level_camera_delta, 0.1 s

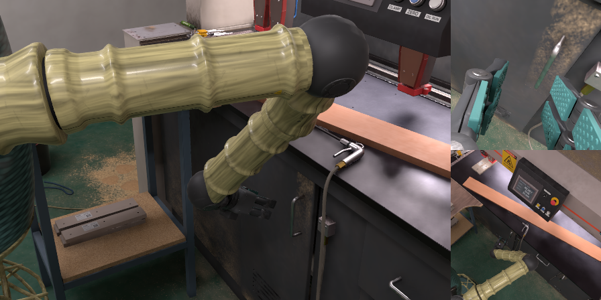R 82 738 1097, 54 57 62, 74 3 -67, 47. Camera 1005, 0 47 88, 100 0 0

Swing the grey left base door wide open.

R528543493509497489499
